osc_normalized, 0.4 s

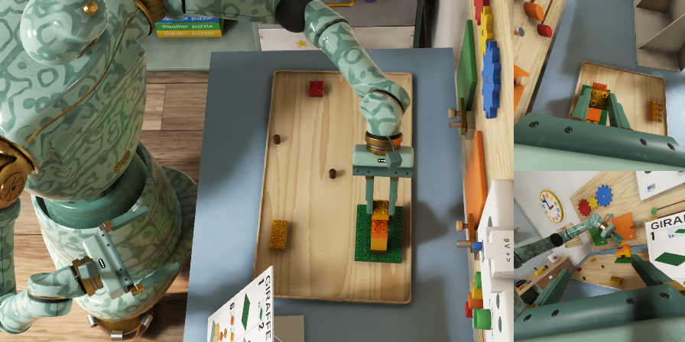R 443 -178 978, 48 88 -7, 86 -48 -17, 110. L 733 126 862, 28 -56 -78, -90 -44 -1, 30. Base. Camera 1046 -554 2356, -33 37 -87, 84 53 -10

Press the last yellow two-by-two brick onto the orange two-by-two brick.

[0.000, 0.000, 0.000, 0.000, 0.000, 0.000, -1.00, 0.047, -0.105, -0.026, 0.000, 0.000, 0.000, 1.00, 0.000, 0.000, 0.000]
